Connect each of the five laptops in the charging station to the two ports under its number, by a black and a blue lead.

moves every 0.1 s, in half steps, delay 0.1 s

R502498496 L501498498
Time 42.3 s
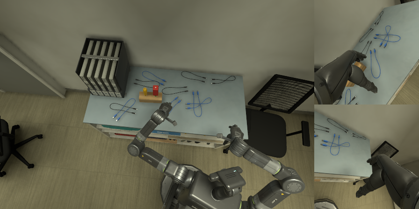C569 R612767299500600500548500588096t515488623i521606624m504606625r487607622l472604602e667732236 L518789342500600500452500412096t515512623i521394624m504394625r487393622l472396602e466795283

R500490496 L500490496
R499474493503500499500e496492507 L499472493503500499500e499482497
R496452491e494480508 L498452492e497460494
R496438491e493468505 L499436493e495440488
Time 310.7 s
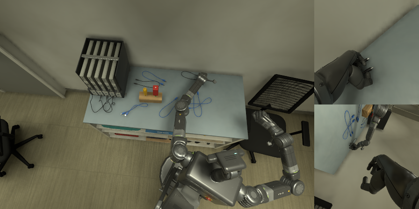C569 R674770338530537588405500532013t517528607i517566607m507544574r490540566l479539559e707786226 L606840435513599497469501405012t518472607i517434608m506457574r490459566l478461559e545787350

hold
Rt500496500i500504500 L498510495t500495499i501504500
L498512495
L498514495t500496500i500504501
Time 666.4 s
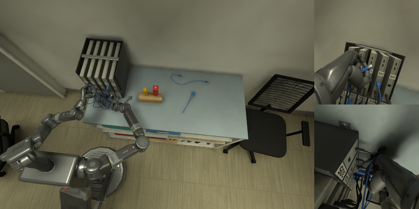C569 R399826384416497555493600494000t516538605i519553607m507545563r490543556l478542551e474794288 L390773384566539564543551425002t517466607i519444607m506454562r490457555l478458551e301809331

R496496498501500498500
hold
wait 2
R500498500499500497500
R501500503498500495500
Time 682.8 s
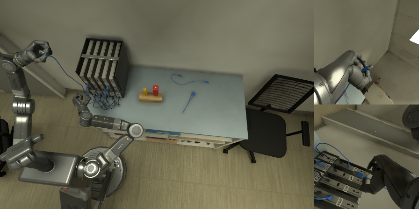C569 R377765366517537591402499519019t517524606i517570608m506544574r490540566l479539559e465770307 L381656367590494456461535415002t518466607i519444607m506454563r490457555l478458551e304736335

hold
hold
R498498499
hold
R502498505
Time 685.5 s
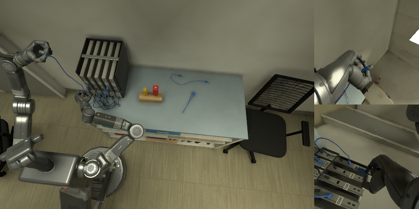C569 R379766372517537591402499519001t517534606i519556608m506544574r490540566l479539559e465771306 L381656367590494456461535415002t518466607i519444607m506454563r490457555l478458551e304736335

Rt500503500
Rt500500499i500498498
Rt501506496i502493495m500500498r500501498l500500499
Rt501511494i502489493m500500497r500500497l501500497
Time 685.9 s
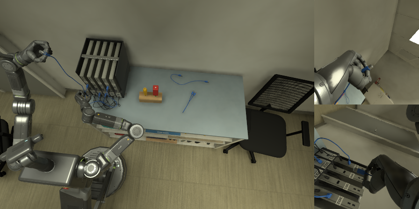C569 R379766372517537591402499519000t517535606i519553608m506544573r490540566l479539559e465771306 L381656367590494456461535415002t518466607i519444607m506454563r490457555l478458551e304736335

Rt501512494i502488493m500500497
Rm500500497r500500497
Rm500500497r500500497l501500497
Rm500500497
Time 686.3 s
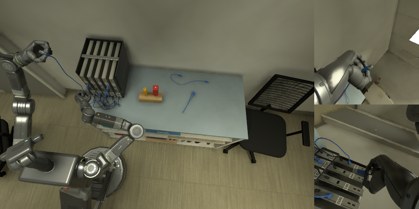C569 R379766372517537591402499519000t517536606i520552607m506544569r490540562l479539556e465771306 L381656367590494456461535415002t518466607i519444607m506454563r490457555l478458551e304736335

Rm500500497r500500497
Ri502489493m500500497r500501497l500500498
R497496496492502502500 L489506499500498500500
R498492492480506508500m500500497r500501497l500501498 L474522502499496502500
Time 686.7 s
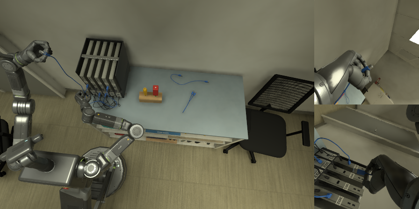C569 R379766372517538591402499519000t517536606i519552607m506544566r490541559l479539553e465771306 L380657367590494456461535415002t518466607i519444607m506454563r490457555l478458551e303737335

R497486489464510512500 L452544506497494505500
R494480486449514518500 L428566511496492507500
R493478483439516524500m500501499r500501499l500501499 L414582513495490509500
R494476481434516526500 L408590515494488511500t500494497i502507495e408580512
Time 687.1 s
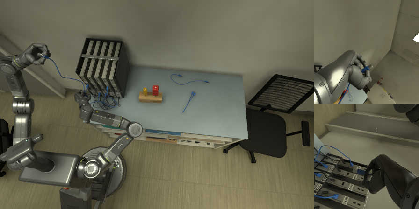C569 R379764370518560578404495526000t517536606i519552607m506544564r490541557l479540552e461765310 L371666369592496460464532413002t518466607i519444607m506454563r490457555l478458551e292748339

R498478483434516526500 L412594512496488512500t500493497i502508495e408576503
R498478483434516526500r499501499l500501500 L422596510495486513500t500491496i502509494e412574494
R500482484434518526500 L432602509495486513500t500490496i501510494e420574489
R501482485434518526500 L441608509495486513500t501489495i501511493e424578482
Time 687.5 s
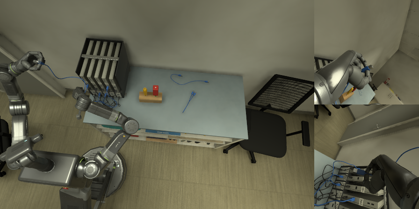C569 R378761365510592537409493541000t517536606i519552607m506545563r490542556l478542551e456759313 L354687372596503471471526408002t517466607i520444606m506454563r490457555l478458551e274763339

R501482485435518524500 L452612509495486513500t501488494i501512492
R504478484436520527500 L462616507494484515500
R510458478445530527500 L471620507492484514500
R520428472462546525500 L477622506492484514500
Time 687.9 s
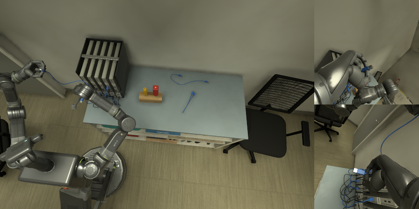C569 R378759361497600500415498553000t517536606i519551607m506545563r490542556l478542551e452758316 L346707375597509479478521405001t517466607i521444607m506454563r490457555l478458551e261777333

R527400467475558521500e518444475 L482618504500486516500
R532390465486566518500 L485610499516488520500t501492497i499508495
R535404473490570515500 L494582494534496521500t501496498i498505496m500500499
R535430485492570514500 L504542488550506520500
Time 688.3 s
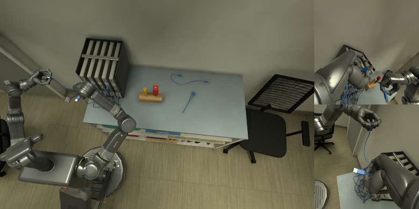C569 R383739354479597489446498584000t517536606i519551607m506545563r490542556l478542551e456746310 L343732376597523490484526405002t517466607i520444607m506454563r490457555l478458551e253789326

R538468505492572516500 L512508486560514519500t501495498
R540506519490570515500 L517488484566518517500i501505497
R541540533490570515500 L520482484567518515500
R540564544491570513500 L518480483565518514500
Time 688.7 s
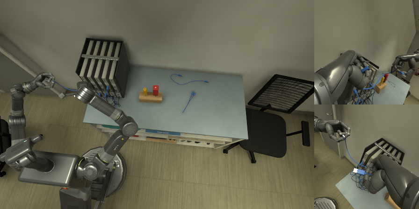C569 R390738358466594496490501600000t517536606i519551607m506545563r490542556l478542551e461745306 L345732373593537492470559425002t517466607i519444606m506454562r490457555l478458551e257792328

R535570544493562512500e526528485 L516482483557516512500
R529560536494550511500 L512486486544512510500
R517540523496532507500 L508488489530508507500
R508516511498516504500
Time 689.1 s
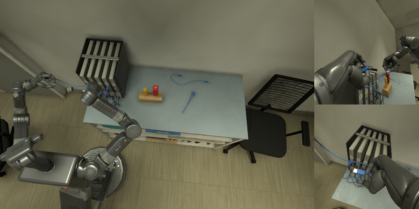C569 R395749365459591505522505597000t517536606i519551607m506545563r490542556l478542551e464749304 L347731371589545497461575447002t518466607i519444606m506454562r490457555l478458551e262791331

hold
R499498497
hold
hold
hold
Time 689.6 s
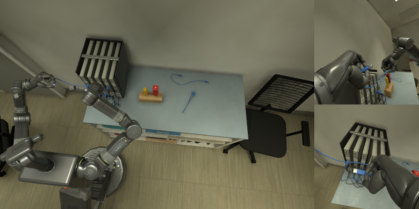C569 R396750366459591506526506596000t517536606i519551607m506545563r490542556l478542551e464750304 L348730371589546498459577451002t518466607i519444606m506454562r490457555l478458551e262791331

L501498498
R501496498
hold
L502498496
hold
L501498498502500501500
L499498497
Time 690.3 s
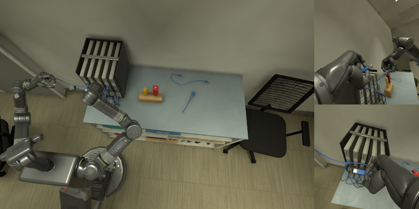C569 R396750366459591506526506596000t517536606i519551607m506545563r490542556l478542551e464749304 L348730371589546498459577451002t518466607i519444606m506454562r490457555l478458551e262791331

L499498497 B500501499
B499509491
R499498497 B496523478
B494538463
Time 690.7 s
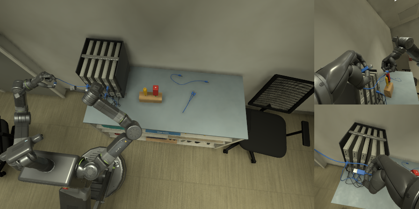C569 R397750364458591507530506595000t517536606i519551607m506545563r490542556l478542551e462749300 L349730371588547494457577453002t518466607i519444606m506454562r490457555l478458551e261791333

B493550452
B492555447
B492553449
B494543459
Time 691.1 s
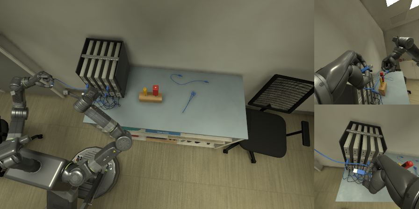C569 R389750356461591513543506590000t517536606i519551607m506545563r490542556l478542551e448749284 L343730370587546482451577459002t518466607i519444606m506454562r490457555l478458551e253791345

B496530471
B499512487
hold
hold
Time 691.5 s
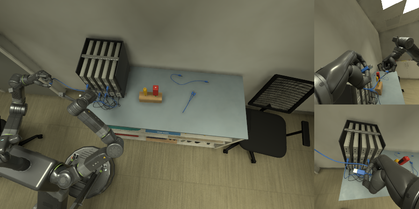C569 R389750355461591515547506588000t517536606i519551607m506545563r490542556l478542551e443750278 L343730370586546478449577461002t518466607i519444606m506454562r490457555l478458551e252791350

hold
hold
hold
hold
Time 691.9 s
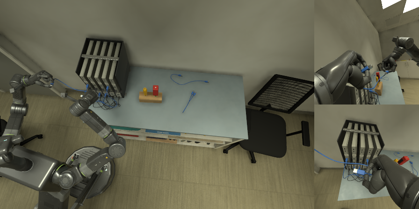C569 R389750354461591515547506588000t517536606i519551607m506545563r490542556l478542551e443749278 L344730370586546479449577461002t518466607i519444606m506454562r490457555l478458551e251791349

hold
hold
hold
hold
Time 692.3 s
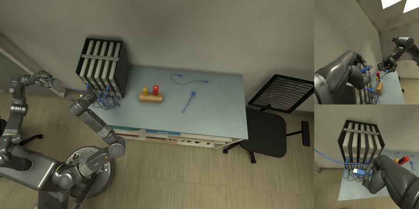C569 R390750354461591515547506588000t517536606i519551607m506545563r490542556l478542551e443750278 L344730370586546479449577461002t518466607i519444606m506454562r490457555l478458551e251791349

hold
R504522502499514502500 L498514499488494498500
R509550505500530504500 L499532502473488499500
R515584510498550508500 L502558505455480499500
R518602512500562509500 L502570505445474498500
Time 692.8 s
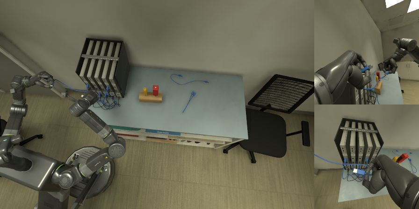C569 R391758356462590521561508579000t517536606i519551607m506545563r490542556l478542551e444753278 L344736370588542478453570446002t518466607i519444606m506454562r490457555l478458551e247795347

R521616516499570511500 L502580505438470497500
R521620516499572511500e494538520 L500582504435470495500
R520618518497572510500 L502580505435470495500
R520618518497572510500 L502582505434470496500
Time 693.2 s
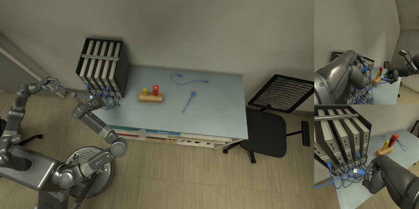C569 R396781360469588536589514543000t517536606i519551607m506545563r490542556l478542551e443761281 L345751372593531480468542415002t518466607i519444606m506454562r490457555l478458551e240803341

R520618518499572511500 L501580507434470496500i501506496m500500501
R520618518499572511500e472554540 L502582505434470496500i501506497
R517612516499564511500e471550537 L504580505434470496500
R514602516498552508500 L504580505436470497500t500493497i501507496
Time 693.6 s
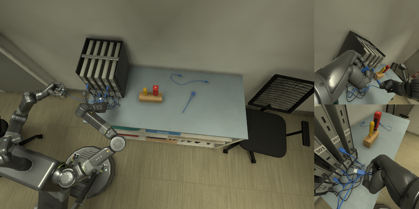C569 R399801363480587546598520504000t517536606i519551607m506545563r490542556l478542551e438770288 L345765374597522487485507401002t517466607i519444606m506454563r490457555l478458551e242813336

R509594516500536504500 L504582505434470496500t501492497i502508495
R507582517499522502500 L503580504434470496500t501493498i502507496
R503574515 L503580504434470496500t501492497i502508495
R503566515 L503580504436470497500t501494497i501507495
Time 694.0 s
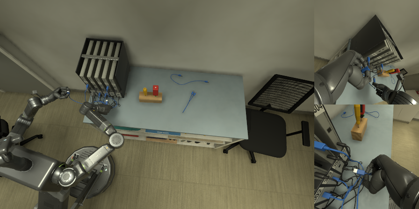C569 R402821367488587548596523482000t517536606i519551607m506545563r490542556l478542551e435779292 L346782375599516500506459409002t517466607i520444607m506454563r490457555l478458551e248821333

R500550516e491520504 L504578505436470497500t500493497i500508495
R502534517e490510506 L504576505436472497500t501495498i500506497
R502516510 L503562504447476497500t501494498i501507496
L502546501462482498500t500495498i501505497
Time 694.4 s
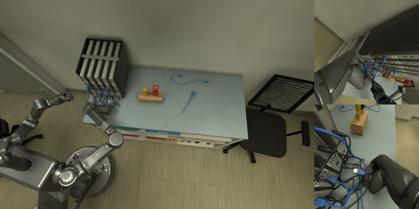C569 R402829371488587548596523482000t517536606i519551607m506545563r490542556l478542551e433782292 L346797377598516511519427435002t518466607i519444607m506454563r490457555l478458551e254826329

L500524500479490500500
hold
Lt501495498
L499498497500500500500
